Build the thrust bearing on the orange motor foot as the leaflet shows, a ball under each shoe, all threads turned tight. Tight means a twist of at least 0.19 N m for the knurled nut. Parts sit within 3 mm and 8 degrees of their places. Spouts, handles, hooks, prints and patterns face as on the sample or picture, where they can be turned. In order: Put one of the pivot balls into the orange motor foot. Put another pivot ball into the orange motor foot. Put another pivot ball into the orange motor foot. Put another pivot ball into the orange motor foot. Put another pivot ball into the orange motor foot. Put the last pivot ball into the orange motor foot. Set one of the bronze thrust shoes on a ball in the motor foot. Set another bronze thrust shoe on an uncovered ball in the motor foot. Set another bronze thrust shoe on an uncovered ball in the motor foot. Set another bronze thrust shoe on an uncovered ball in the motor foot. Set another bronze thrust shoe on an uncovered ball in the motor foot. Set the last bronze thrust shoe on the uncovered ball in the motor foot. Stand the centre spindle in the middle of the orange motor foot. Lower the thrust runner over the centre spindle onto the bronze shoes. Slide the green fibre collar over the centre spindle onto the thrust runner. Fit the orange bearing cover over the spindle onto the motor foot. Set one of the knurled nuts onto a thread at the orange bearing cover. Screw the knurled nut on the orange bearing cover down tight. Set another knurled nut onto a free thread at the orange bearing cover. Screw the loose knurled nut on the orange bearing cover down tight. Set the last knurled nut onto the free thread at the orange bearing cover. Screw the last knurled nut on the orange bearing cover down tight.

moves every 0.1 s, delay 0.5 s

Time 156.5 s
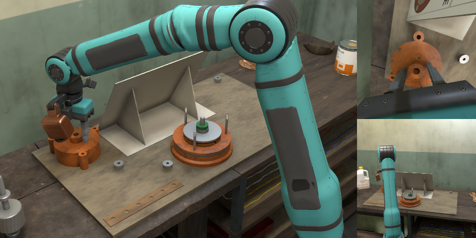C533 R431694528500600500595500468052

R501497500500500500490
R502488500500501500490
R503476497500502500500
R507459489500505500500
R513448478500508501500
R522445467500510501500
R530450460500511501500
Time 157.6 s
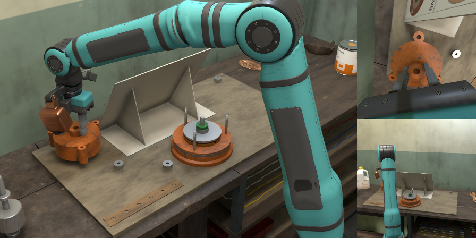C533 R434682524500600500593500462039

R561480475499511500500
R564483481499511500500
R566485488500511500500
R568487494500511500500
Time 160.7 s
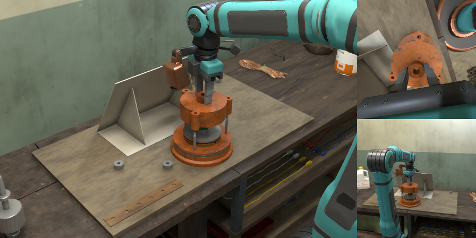C533 R523665536499600499548500412039

R501509499
R501515499
R501520499
R501523500
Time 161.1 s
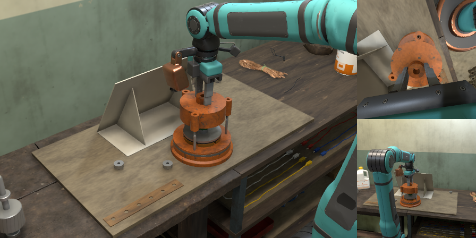C533 R522666536499600500547500412039

R501524500
R501522499
R500519499
R501513499
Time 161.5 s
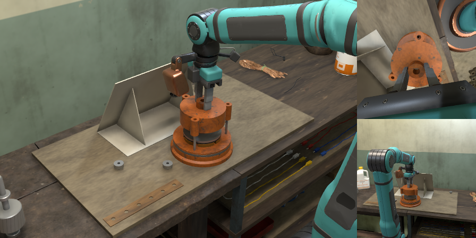C533 R523671536499600500547500412039

R500507499
R501502499
hold
hold
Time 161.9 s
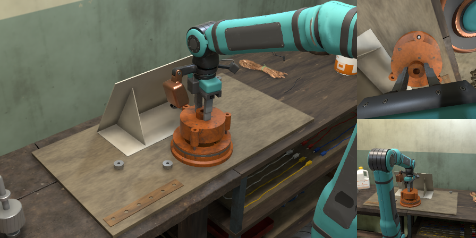C533 R523680536500600500547500412039

hold
R500499500500500500511
hold
hold
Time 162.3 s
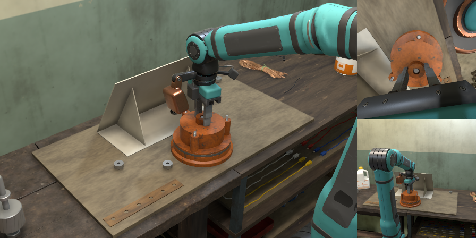C533 R523683536500600500547500412039

R501500499
hold
hold
hold
R500487499
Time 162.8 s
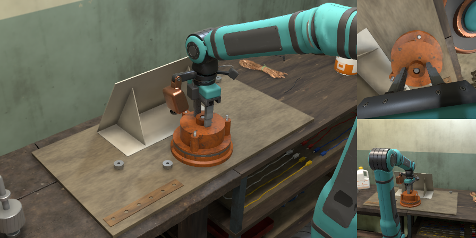C533 R523683536500600500547500412050

R497477496500501500500
R484473482500503501500
R469478466499506503500
R453488456498508504500
R444494455498509505500
R438499460498510505500
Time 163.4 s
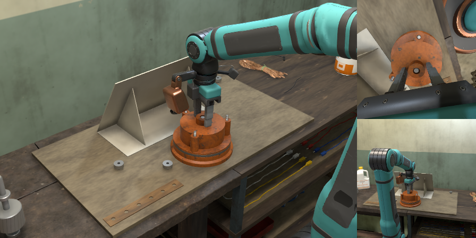C533 R522680536500600500547500412050

R434502464498510505500
R432506470498510505500
R430510475498509505500
R430516482498509505500
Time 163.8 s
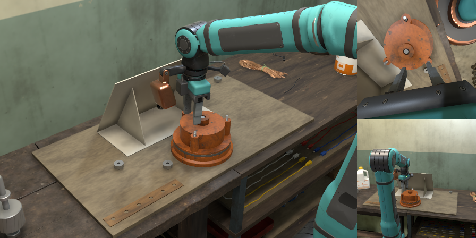C533 R510675524497600499540501408050

R432524488498509506500
R439535495499509506500
R449543500499509506500
R466543502499508505500
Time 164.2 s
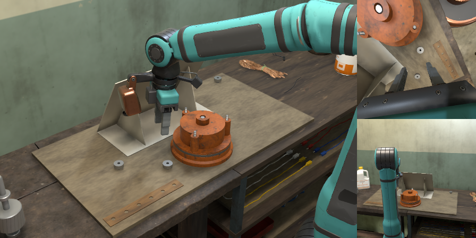C533 R488676514492600498530501404050

R481535502499506504500
R493522501
hold
hold
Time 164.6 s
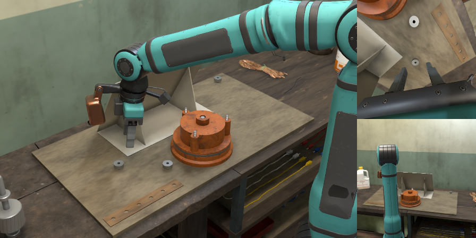C533 R467686511486599498520501402050

hold
hold
R501506500500500500491
R501514500
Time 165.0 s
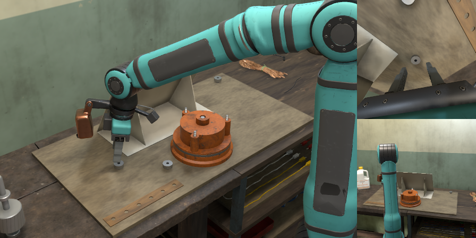C533 R462696511483599498515500401050

R501521499
R501523499
R501519499
R501513500
R501507500
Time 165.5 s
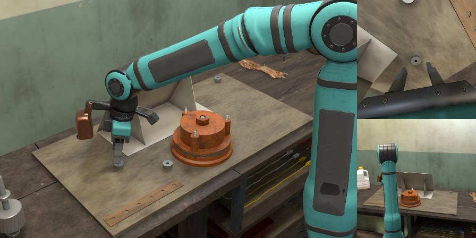C533 R462698511483598498515500401041

hold
hold
hold
hold
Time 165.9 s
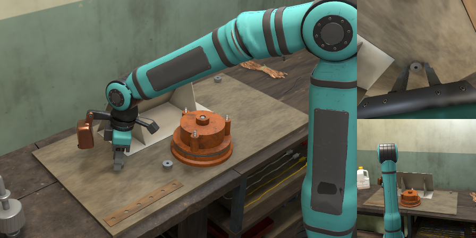C533 R462705511483599498515500401041

hold
hold
R502498500
hold
hold
R501499500500500500460
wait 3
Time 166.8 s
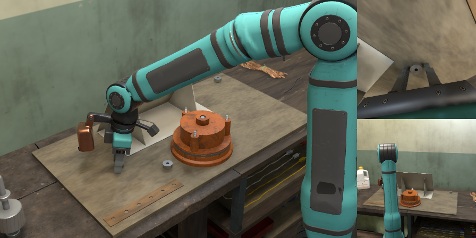C533 R462706511483599498515500401041

R501493499500499501500
R501484499500498501500
R506472500500493501500
R513463501500486500500
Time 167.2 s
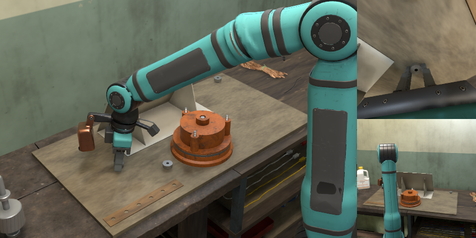C533 R462706511483599498515500401027

R523460502500480500500
R531461503500477500500
R538466504500476500500
R543471504500476500500
R546476505500476499500
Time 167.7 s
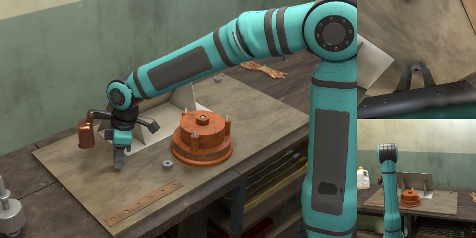C533 R463700511482598497519500402027

R548478505500477499500
R549481506500477499500
R550483506500476500500
R550485505500476500500
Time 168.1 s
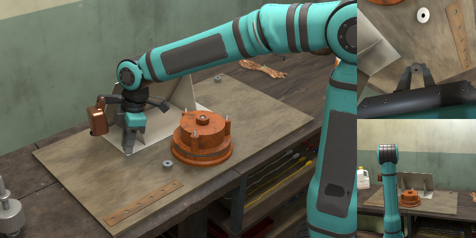C533 R473688512483598493543501410027

R551487505500476500500
R551489506500477499500
R551491506500477499500
R546493505500479499500
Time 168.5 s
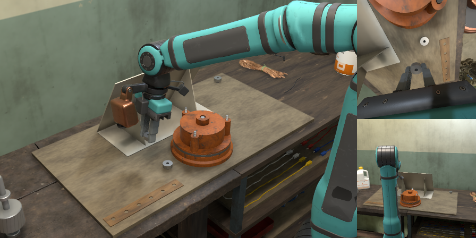C533 R488681514486598489566501425027

R536495504500483499500
R523498503500489499500
R512499501
hold
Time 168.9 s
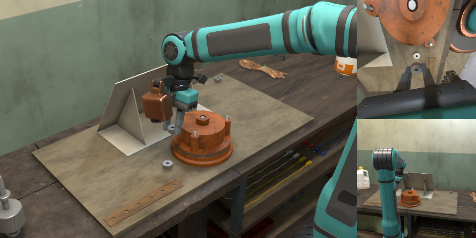C533 R505677516489598485584501446027

hold
hold
hold
hold
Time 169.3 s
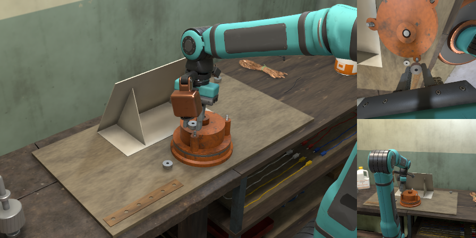C533 R516676518493598483593500462027

R500502500501500500500
R500505501
R500508501
R501509500
R501509499
R501507499
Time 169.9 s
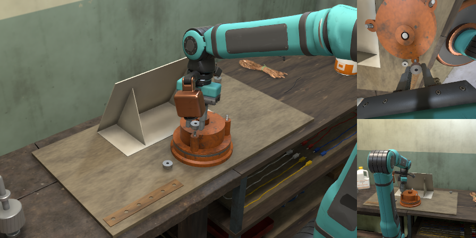C533 R517676518493598483593500463027

R501505500
R501504500
hold
hold
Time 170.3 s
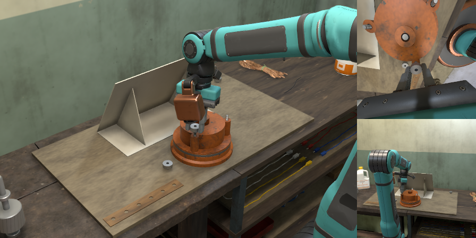C533 R517680518493598484593500463027

hold
R501499500501500500510
hold
hold
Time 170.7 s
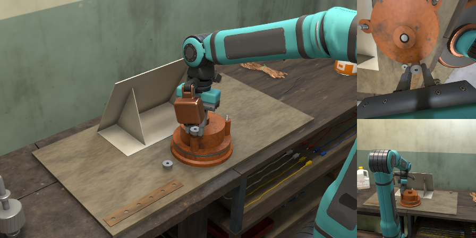C533 R517682518493598484593500463027

hold
hold
hold
hold
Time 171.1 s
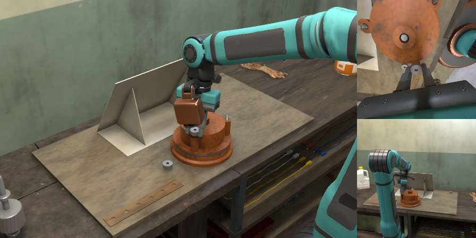C533 R517682518493599484593500463037

hold
R500499499
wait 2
R500499499502500499500
R501499500505500498500
R501499501508500496500
R501499501511500495500
R501499502510500495500
R501499501508500497500
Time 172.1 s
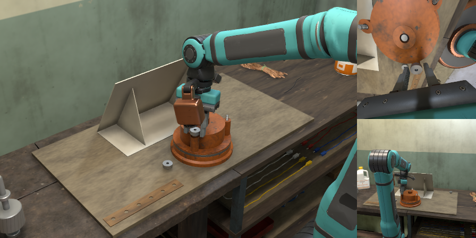C533 R516682518493599485593500463037

R501499501505500498500
hold
hold
hold
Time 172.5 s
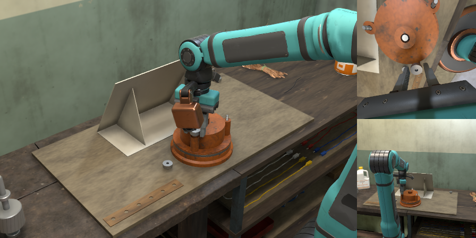C533 R517682518498600495593500463037

R501499499500481500500
R501499499500461500500
R501499499500445500500
R501499499500440500500
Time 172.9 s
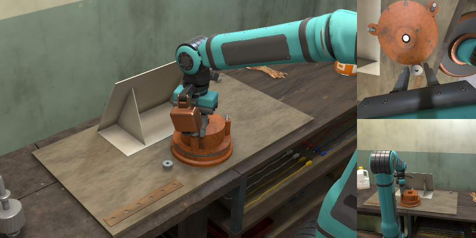C533 R517682519500600500593500463037

R501499500500439500500
R501499500500442500500
R501499500500459500500
R500499499500478500500
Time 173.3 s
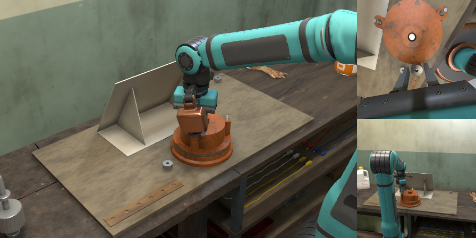C533 R517682519500600500600500495037

hold
hold
hold
R501500500500523500482
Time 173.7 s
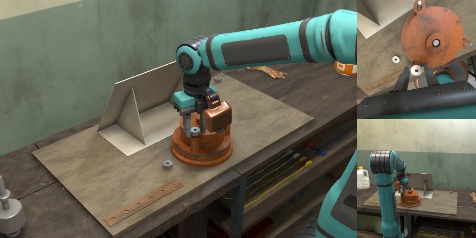C533 R517682519500600500582500557037

R501500500500546500500
R501500500500566500500
R500499499500572500500
R500499499500573500500
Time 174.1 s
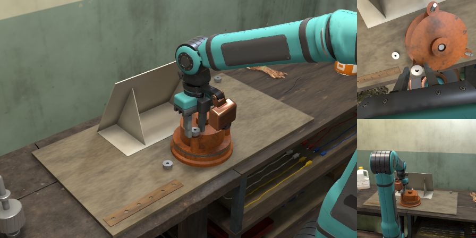C533 R517682519500600500579500562037

R500499499500573500500
R500499499500573500500
R500499499500573500500
R500499499500573500500
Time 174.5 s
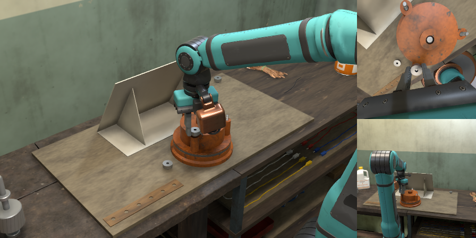C533 R517682519500600500600500506027

R500499499500573500500
R500499499500573500500
R500499499500573500500
R500499499500573500500
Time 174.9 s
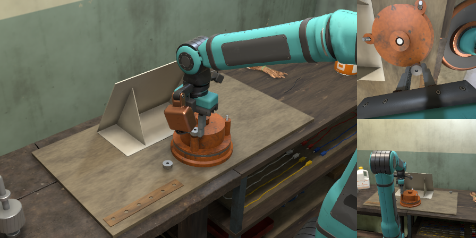C533 R517682519500600499572500430027

R500499499500573500500
R500499499500572500500
R500499499500572500500
R500499500500573500500
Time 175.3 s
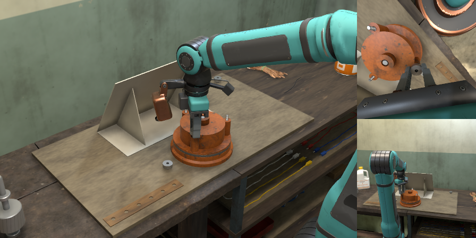C533 R517682519500600500496500400027

R500499500500573500500
R500499500500573500500
R500499500500573500500
R500499499500573500500
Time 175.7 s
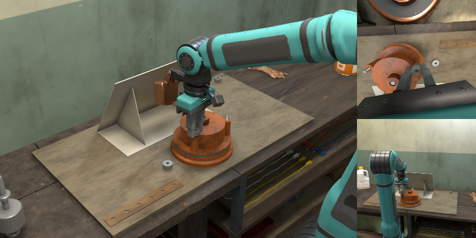C533 R517682519500600500424500436027

R500499499500573500500
R500499499500573500500
R500499499500573500500
R500499499500573500500
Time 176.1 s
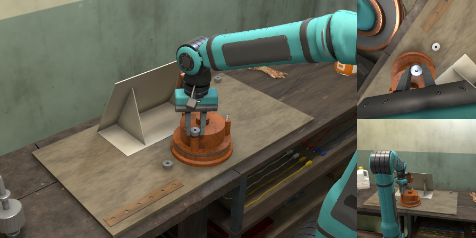C533 R517682519500600500401500514027

R500499499500573500500
R500499499500573500500
R500499499500569500500
R500499499500549500500
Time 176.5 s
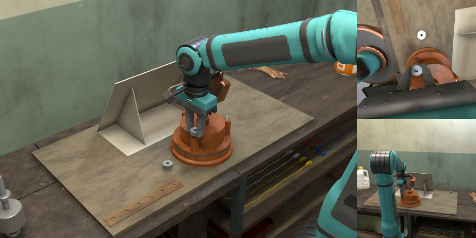C533 R517682519500600500444500583027

R500499499500527500500
hold
hold
hold
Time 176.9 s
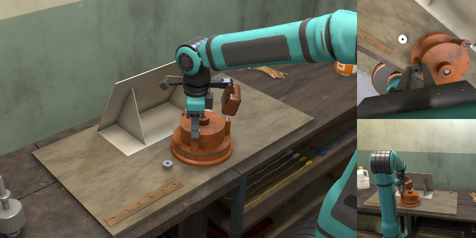C533 R517682519501600500523500597027

hold
R500499499500478500510
R500499500500456500508
R500499500500438500500
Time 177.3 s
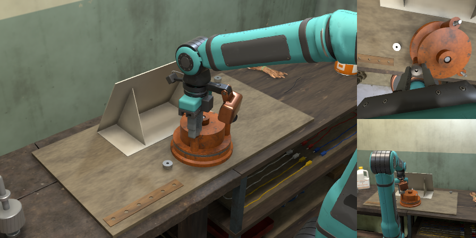C533 R517682519501600500546500589027

R501499500500433500500
R501499499500432500500
R501499499500432500500
R500499499500432500500
R500499500500432500500
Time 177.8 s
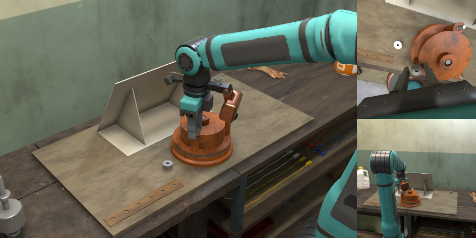C533 R517682519501600500520500598035

R500499500500432500500
R501499500500432501500
R501499499500432501500
R501499499500432501500
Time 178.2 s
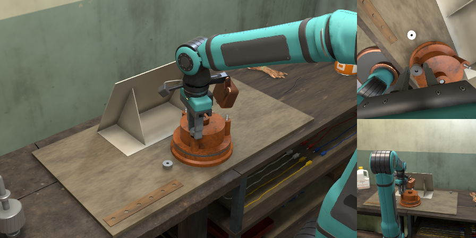C533 R517682519501600500445500584035

R500499499500432500500
R500499499500432500500
R500499499500432500500
R501499499500432501500
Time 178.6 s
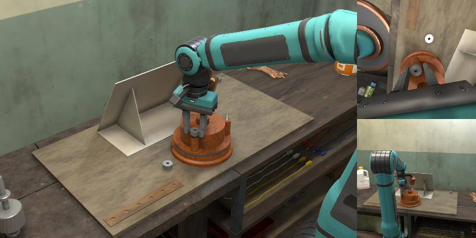C533 R517682519500600500402500521035

R501499500500432501500
R501499500500432501500
R501499500500432500500
R501499499500432500500
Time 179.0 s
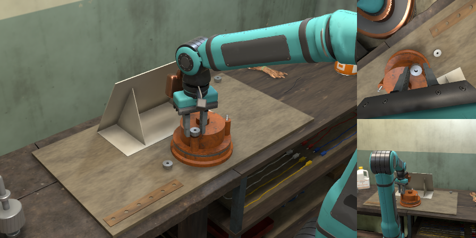C533 R517682519500600500416500446035

R501499499500432500500
R500499499500432500500
R500499499500432500500
R501499499500432500500
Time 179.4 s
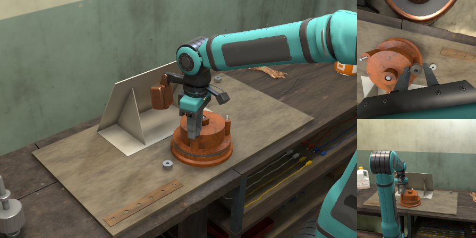C533 R517682519499600500478500402035

R501499500500432500500
R501499500500432500500
R501499500500432500500
R501499499500432499500
